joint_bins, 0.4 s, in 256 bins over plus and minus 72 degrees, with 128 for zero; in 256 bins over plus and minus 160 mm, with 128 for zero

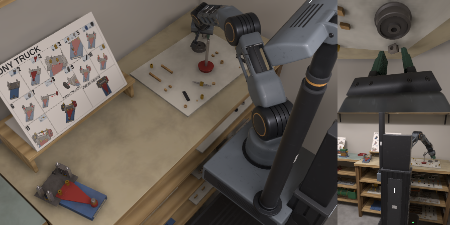R joints 27 53 68 -27 37 -128, 620 -341 70, 23 -42 -87, 87 49 0, 36. Torso joints 505. Base. Camera -237 817 1186, 44 -48 -76, -73 -68 0

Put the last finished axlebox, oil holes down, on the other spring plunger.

128 127 128 130 128 136 137 128 128 128 128
